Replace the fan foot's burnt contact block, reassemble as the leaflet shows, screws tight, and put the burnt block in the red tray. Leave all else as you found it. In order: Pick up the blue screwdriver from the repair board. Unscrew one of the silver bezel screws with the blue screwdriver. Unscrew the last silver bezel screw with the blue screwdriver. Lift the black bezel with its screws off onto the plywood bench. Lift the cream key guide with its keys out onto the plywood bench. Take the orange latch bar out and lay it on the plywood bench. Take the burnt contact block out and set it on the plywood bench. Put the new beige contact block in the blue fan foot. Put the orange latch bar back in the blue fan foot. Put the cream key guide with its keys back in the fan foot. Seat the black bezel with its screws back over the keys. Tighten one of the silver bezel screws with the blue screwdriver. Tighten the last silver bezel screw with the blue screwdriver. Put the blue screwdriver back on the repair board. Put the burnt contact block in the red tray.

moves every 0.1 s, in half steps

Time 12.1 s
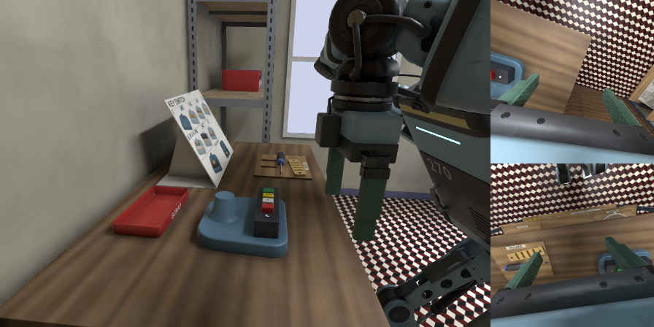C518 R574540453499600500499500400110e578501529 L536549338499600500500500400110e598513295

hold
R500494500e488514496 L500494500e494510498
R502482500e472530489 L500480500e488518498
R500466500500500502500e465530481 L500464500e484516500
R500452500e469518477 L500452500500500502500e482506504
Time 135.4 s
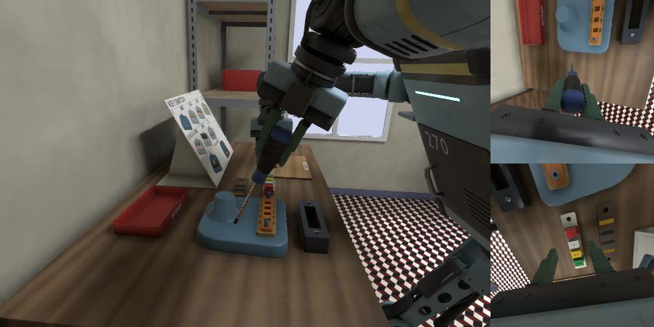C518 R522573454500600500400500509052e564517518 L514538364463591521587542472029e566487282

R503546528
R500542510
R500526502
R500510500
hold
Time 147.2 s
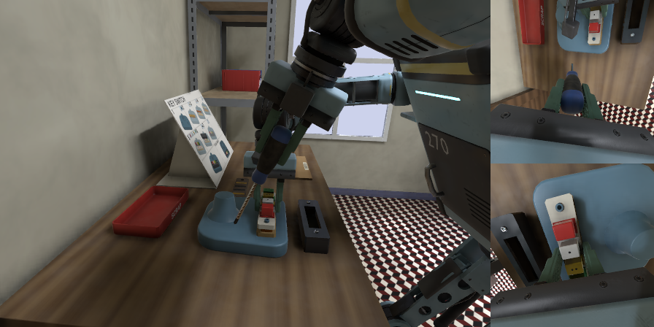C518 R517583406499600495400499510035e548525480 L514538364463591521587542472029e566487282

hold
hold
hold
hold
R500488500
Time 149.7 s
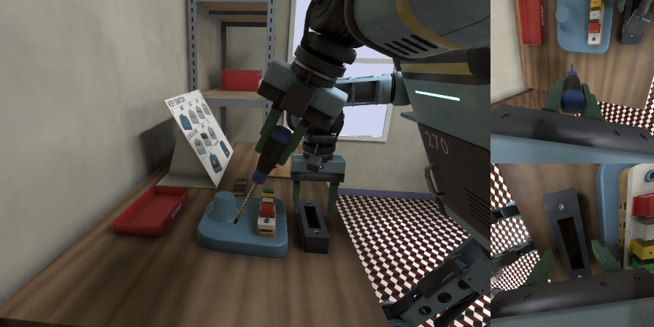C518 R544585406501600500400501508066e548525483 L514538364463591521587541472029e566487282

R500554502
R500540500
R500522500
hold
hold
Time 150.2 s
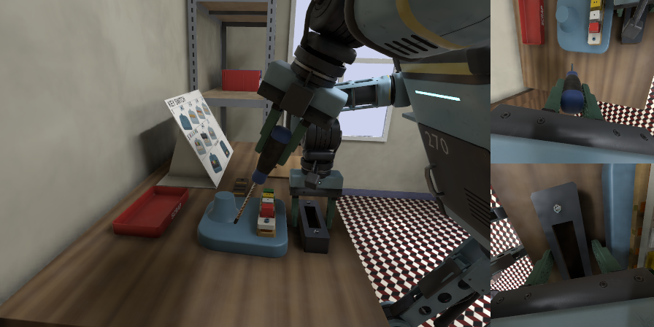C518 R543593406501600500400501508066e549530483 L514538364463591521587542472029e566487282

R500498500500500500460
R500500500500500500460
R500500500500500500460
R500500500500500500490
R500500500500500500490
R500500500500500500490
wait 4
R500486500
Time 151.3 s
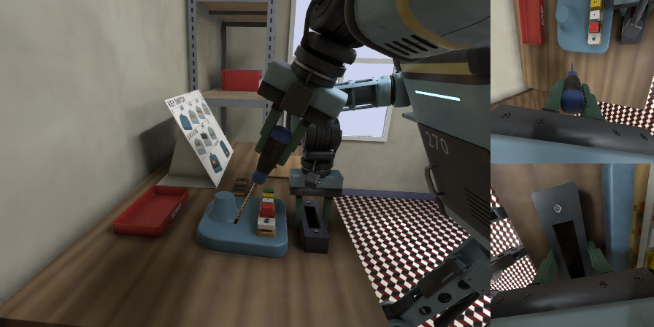C518 R543593406501600500400501508049e549530483 L514538364463591521587542472029e566487282

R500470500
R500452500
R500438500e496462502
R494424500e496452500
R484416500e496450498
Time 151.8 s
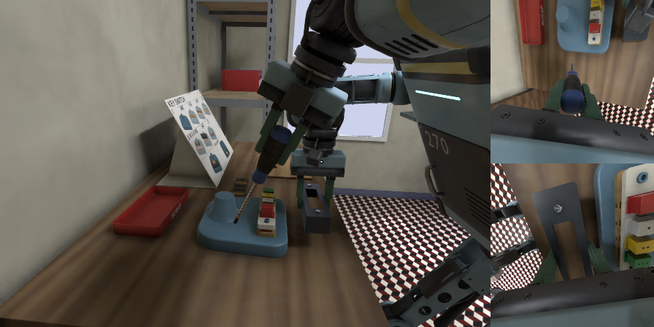C518 R543579406500600500400500508049e548522483 L514538364463591521587542472029e566487282

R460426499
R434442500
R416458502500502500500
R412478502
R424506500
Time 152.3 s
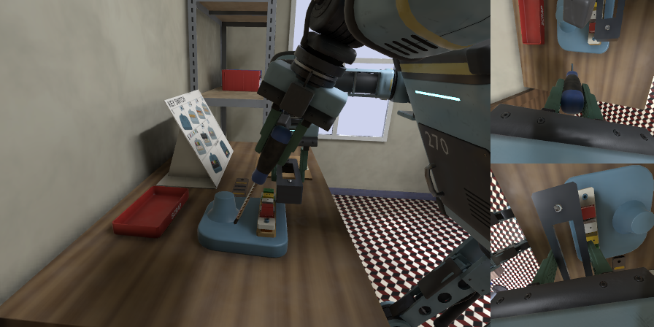C518 R525564406501600500400501509050e547514480 L514538364463591521587541472029e566487282

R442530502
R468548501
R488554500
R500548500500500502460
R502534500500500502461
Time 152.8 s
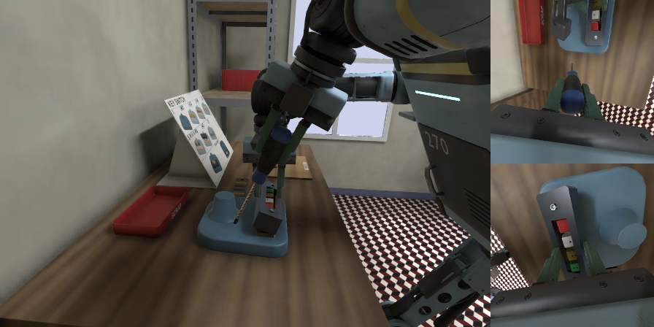C518 R517575406500600500400500509039e547520477 L514538364463591521587541472029e566487282

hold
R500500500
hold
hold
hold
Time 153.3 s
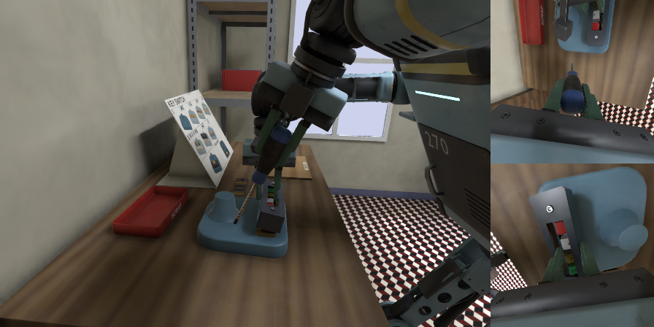C518 R517576406500600500400500509028e547520477 L514538364463591521587541472029e566487282

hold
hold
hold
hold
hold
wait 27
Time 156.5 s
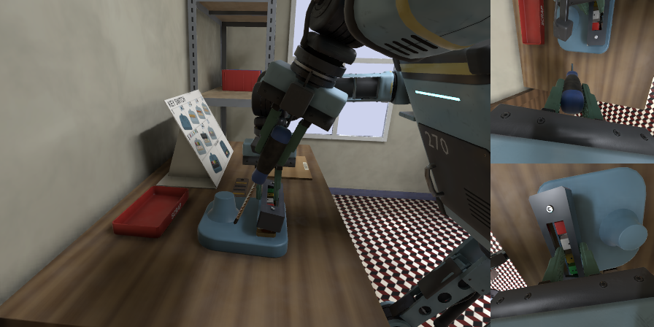C518 R517576406499600500400499509027e547520477 L514538364463591521587541472029e566487282

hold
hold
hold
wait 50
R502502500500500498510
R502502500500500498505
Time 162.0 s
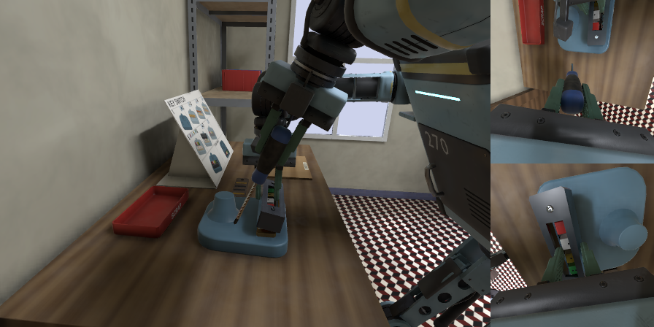C518 R517576406500600500400500509036e547520477 L514538364463591521587541472029e566487282

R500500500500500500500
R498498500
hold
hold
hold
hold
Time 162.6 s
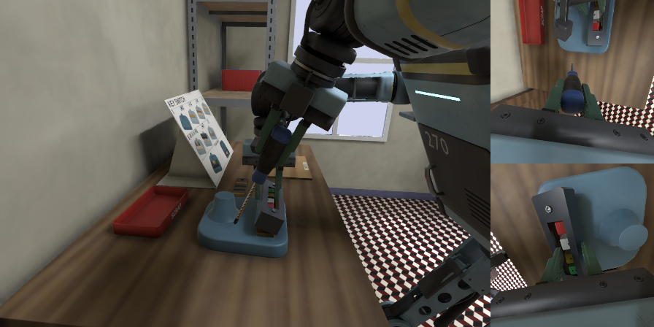C518 R517576406500600500400500509032e547520477 L514538364463591521587542472029e566487282

R500484500
R502470500500500502534
R506472498500500512500
R512484496501500524500
R514492496503502530500
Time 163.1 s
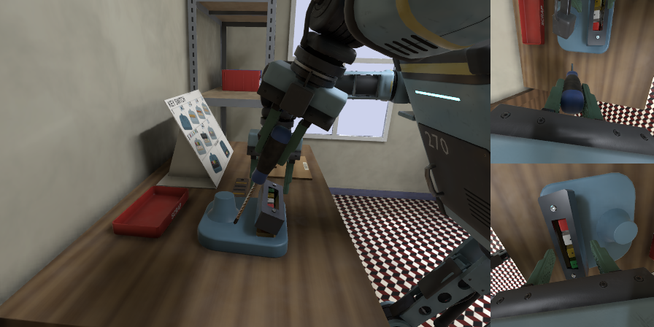C518 R518571406491600500401491509066e547517479 L514538364463591521587542472029e566487282

R516498496503502532500
R516498494501500534500
R516498494501500530500
R510498498500500518500
hold
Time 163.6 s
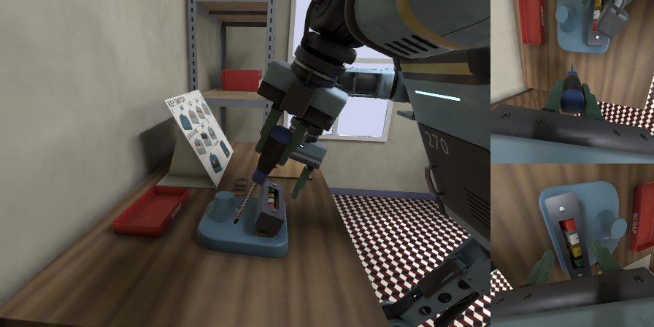C518 R522570404465594501407465510066e547514481 L514538364463591521587542472029e566487282

hold
hold
R496514504502500500500
R492528508504500500500
R488536508
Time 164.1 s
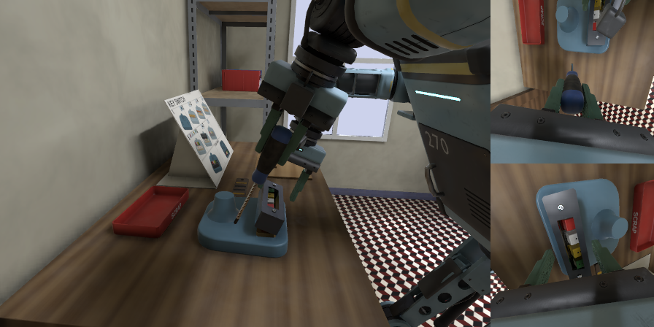C518 R521573405465594503407465509066e547515481 L514538364463591521587542472029e566487282

R486538504
R488534502
R492526500
R494514500
hold
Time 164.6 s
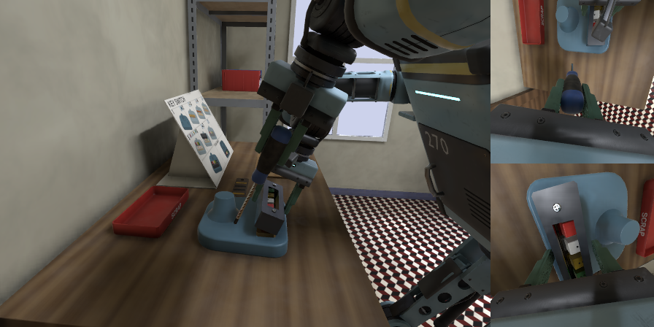C518 R518581406465594503407465509066e547519480 L514538364463591521587541472029e566487282

hold
R502500500500500500460
R502500500500500500460
R500500500500500500460
R500500500500500500490
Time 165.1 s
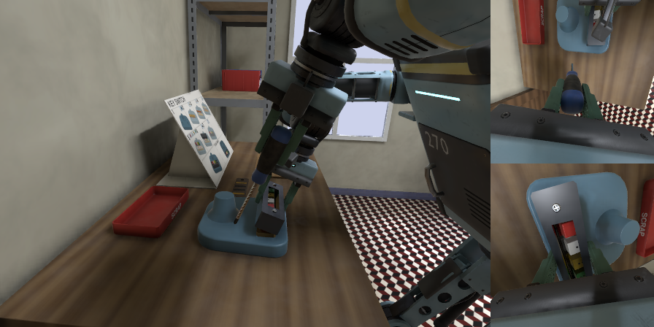C518 R518581406465594503407465509050e547519480 L514538364463591521587542472029e566487282

R500500500500500500490
R500500500500500500490
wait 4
R500496500500500496500
R500492500500500492500
R498490500500500484500
R498492500497500476500
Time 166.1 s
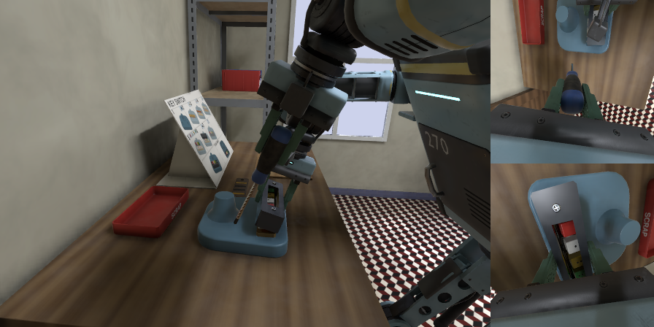C518 R518579406471596503405471509049e547519480 L514538364463591521587542472029e566487282

R498494500497500470500
R498494502497500468500
R498494500497500470500
R498496500497500474500
R500498500498500484500
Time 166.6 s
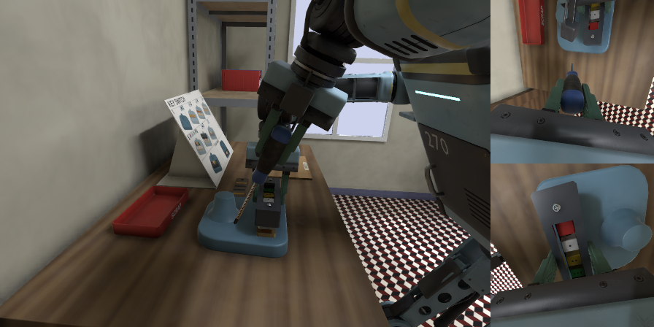C518 R518578406498600501400498509049e547521478 L514538364463591521587541472029e566487282

hold
hold
hold
R500504502502500500500
R500508502
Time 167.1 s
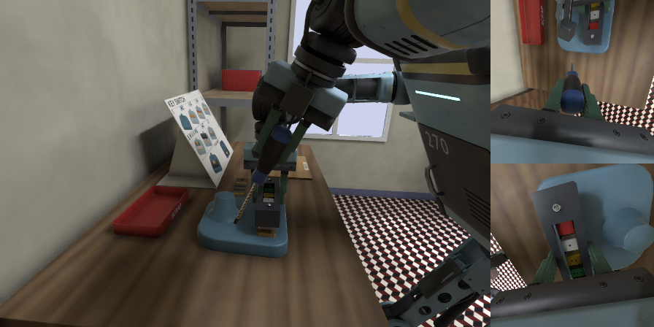C518 R518579406501600501400500509049e547521478 L514538364463591521587542472029e566487282

R500510500
R500510500
R500510500
R500508500
R500506500
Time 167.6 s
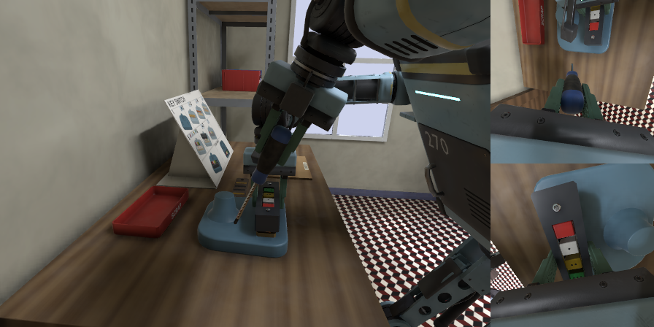C518 R518581406500600501400500509049e547522477 L514538364463591521587541472029e566487282

R500506500
R500508500
R500510500
R500510500
R500510502
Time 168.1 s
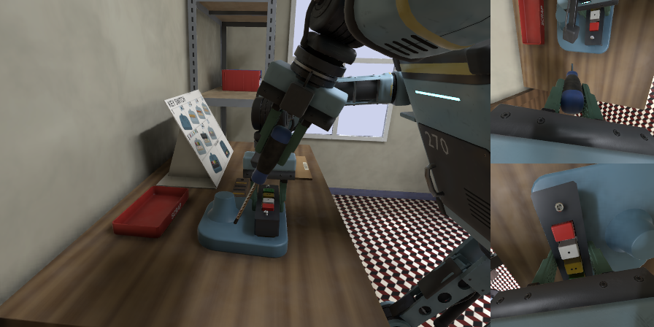C518 R518584406501600501400500509049e547524477 L514538364463591521587541472029e566487282

R500510502
R500508500
R500508500
R500510500
R500500500
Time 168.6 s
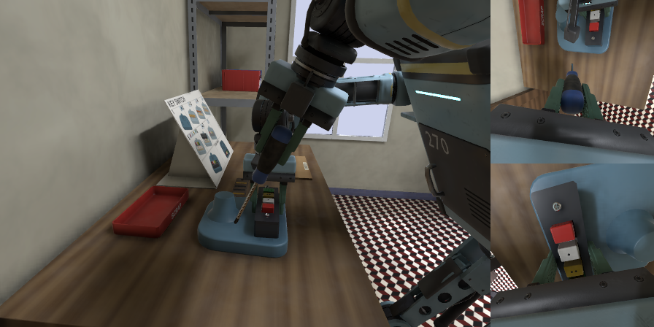C518 R517585406500600500400500509049e547525478 L514538364463591521587542472029e566487282

hold
R500500500
R500500500500500500500
hold
hold
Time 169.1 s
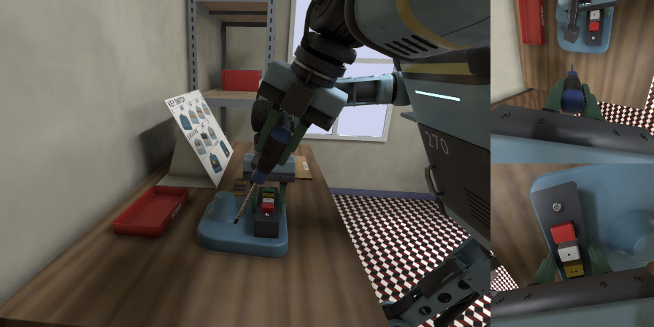C518 R517585406500600500400500509049e547525477 L514538364463591521587541472029e566487282

R500500502500500500517
hold
R502500500
hold
R500496500
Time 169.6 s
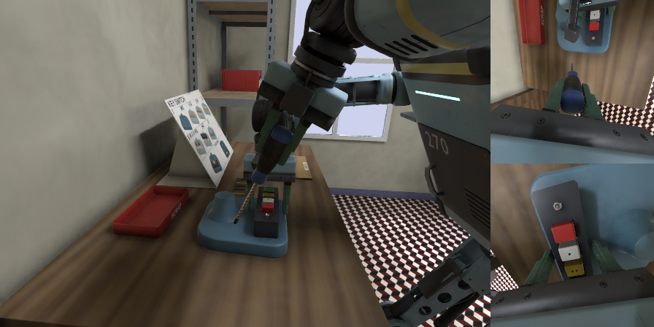C518 R518585407500600500400500509066e547525478 L514538364463591521587542472029e566487282

R500478500
R498460498
R498446494
R498440488
R498448486
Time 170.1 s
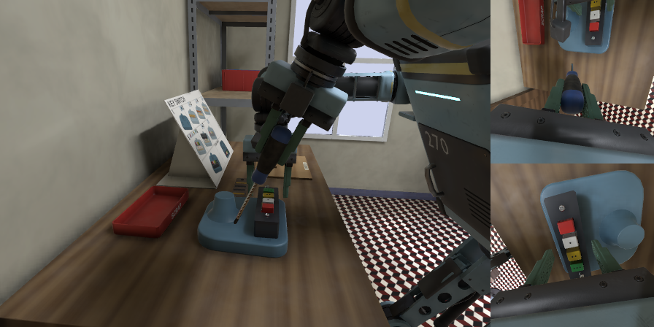C518 R517572405500600500400500509066e547519477 L514538364463591521587542472029e566487282

R500464488500498500500
R500482494
hold
hold
R500504502
R500518508500502500500
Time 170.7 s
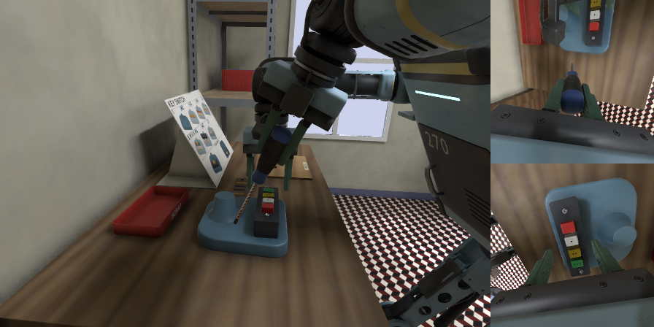C518 R517569404500600500400500508066e547516475 L514538364463591521587541472029e566487282

R500536516
R500552514
R500560504
R502554500
R502540500
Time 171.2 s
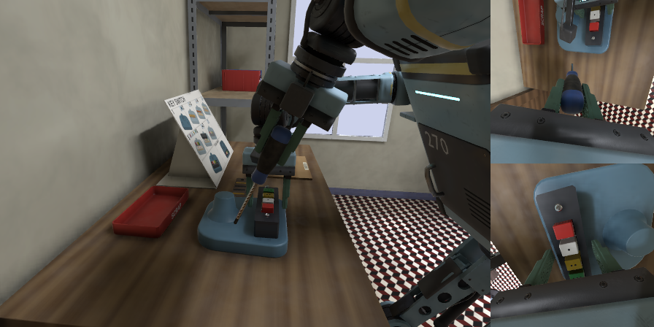C518 R517582406500600500400500509066e547523477 L514538364463591521587541472029e566487282

R500520500
hold
hold
R500500500500500500460
R500500500500500500460
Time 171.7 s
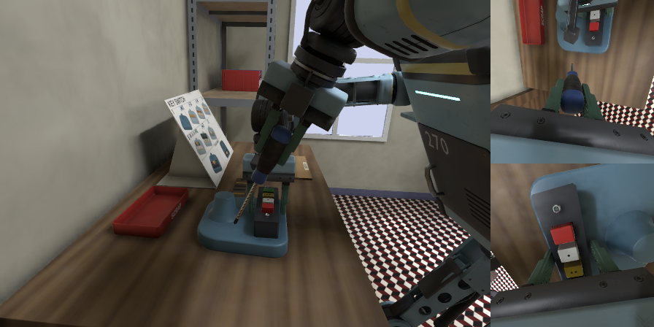C518 R517584406500600500400500509054e547525477 L514538364463591521587542472029e566487282

R500500500500500500460
R500500500500500500460
R500500500500500500490
R500500500500500500490
R500500500500500500490
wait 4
R500494500
R500488500
R500490500
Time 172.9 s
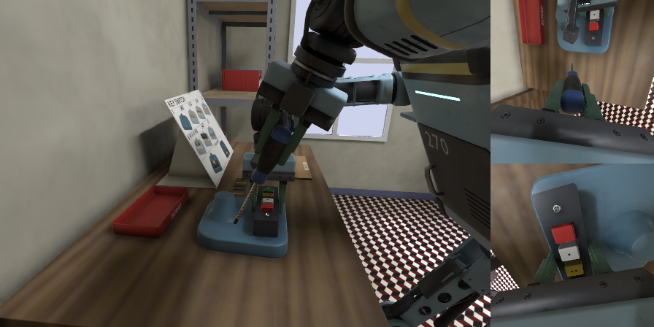C518 R517584406500600500400500509049e547524477 L514538364463591521587541472029e566487282

hold
hold
hold
hold
hold
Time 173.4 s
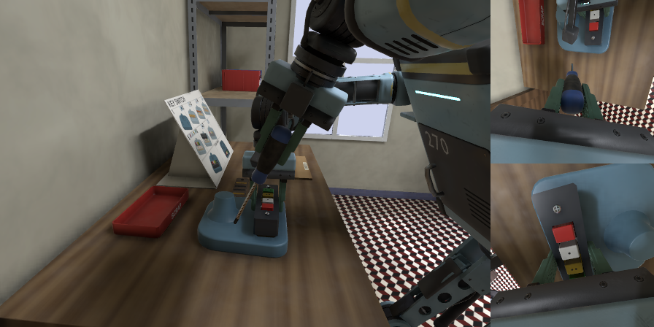C518 R517583406500600501400500509049e547524477 L514538364463591521587542472029e566487282

hold
hold
hold
R502494500
R500488500
R500486500
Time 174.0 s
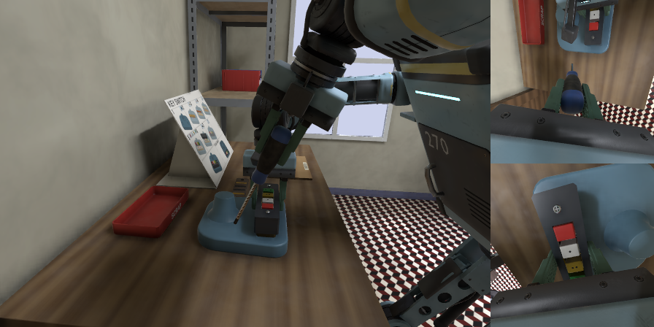C518 R517582406500600500400500509049e547523477 L514538364463591521587541472029e566487282

R500490500500502500500
R502494500
hold
hold
hold
R500502500
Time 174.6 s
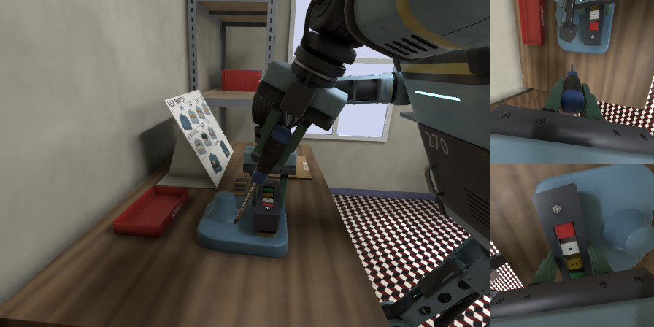C518 R518580406500600500401500510049e547523477 L514538364463591521587541472029e566487282

R500506500
R500510502
R500512500
R500510500
R500510500
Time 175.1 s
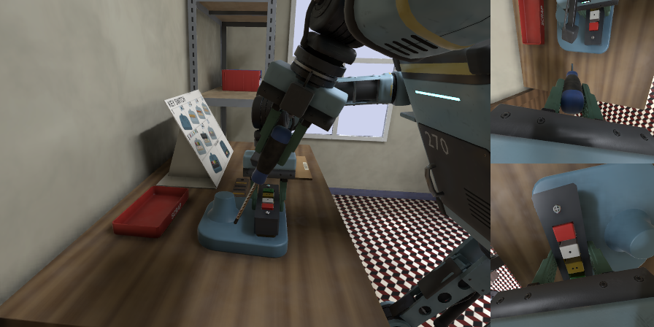C518 R517583406500600500401500510049e547524477 L514538364463591521587541472029e566487282

R500510500
R500510500
R500508500
R500506500
hold
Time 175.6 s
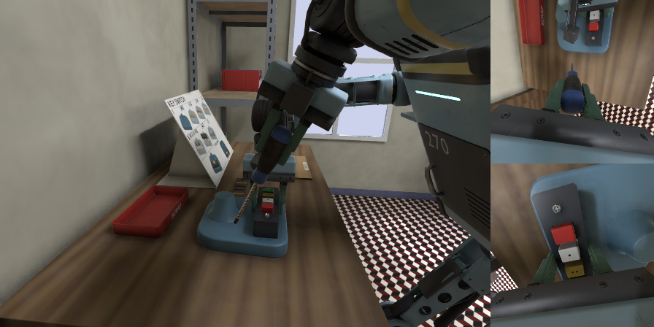C518 R517584406500600500401500510049e547525477 L514538364463591521587542472029e566487282

hold
R500500500500500500500
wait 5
R500500500500500500517
hold
hold
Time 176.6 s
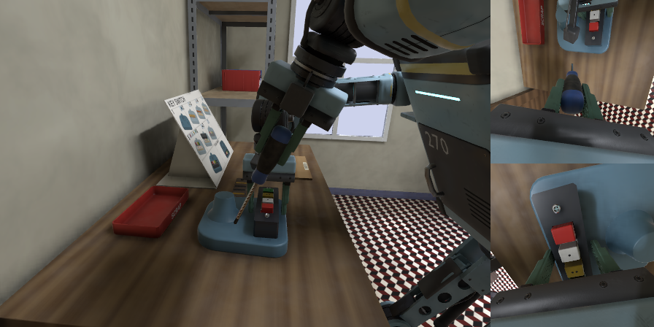C518 R517584406500600500401500510066e547525477 L514538364463591521587542472029e566487282

hold
R500490502
R500472500
R500452498
R500440492
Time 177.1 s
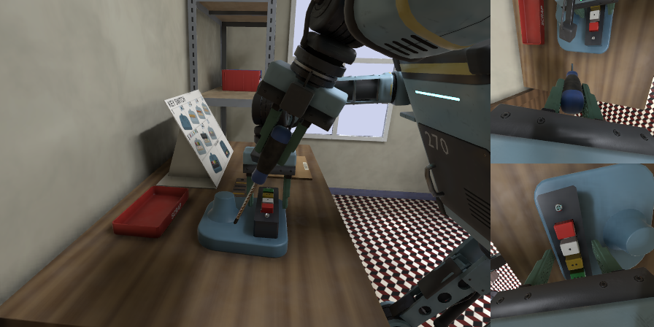C518 R517579406500600500401500510066e547522478 L514538364463591521587541472029e566487282

R500444488500498500500
R498456488
R498472492
hold
R500498500
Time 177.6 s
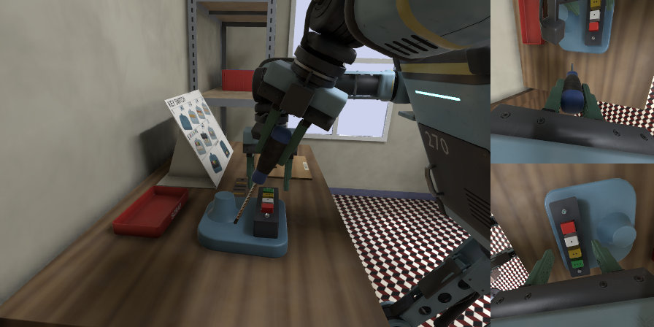C518 R517569404500600500400500509066e547517475 L514538364463591521587542472029e566487282

hold
hold
R496496516
R493492536 L500498502
R489488556 L502492516498498498500
R488486568 L503486532498496494500
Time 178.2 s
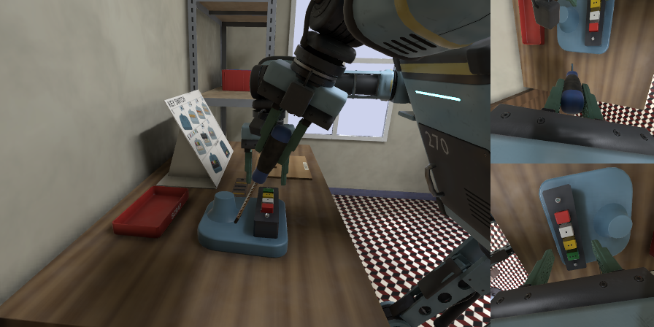C518 R516567410500600500400500509066e547516481 L514538365464591521587541473029e565486284

R484484582 L503484552496494490500
R482482591 L506484568494494486500
R483480596 L506482584492492484500e454458591
R481478599 L509480594492490482500e457458605
R481478599 L509478598492490482500e461466613
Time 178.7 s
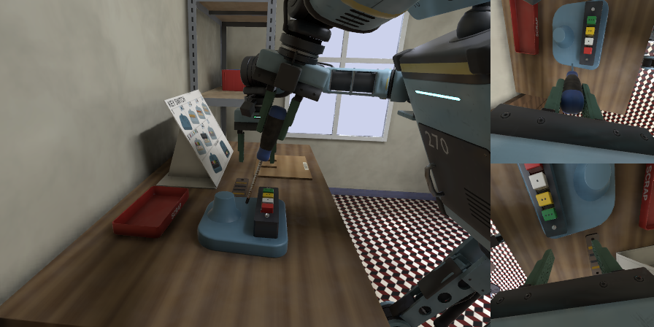C518 R511562435500600500400500509066e553514500 L515533384475596513594527477029e554477305

R481480597502500498500 L509480598492490482500e467476613
R481480599 L509478600494488482500e473480619
R481480597500500500500 L509478600494488482500
R483480595 L509480598492490482500
R482482591 L508484592492492484500
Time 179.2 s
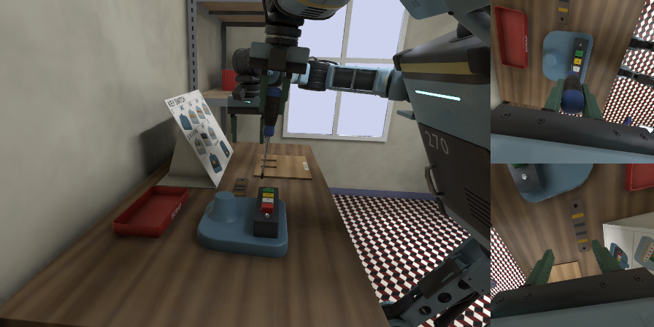C518 R505557461500600500400500509066e561512514 L517527411492600504599508486029e547473337

R484484578 L508500572494492486500
R488486564 L505520550498494490500
R491488548 L501530526
R493492534 L500530508e496508510
R496496518 L500518500500500500500
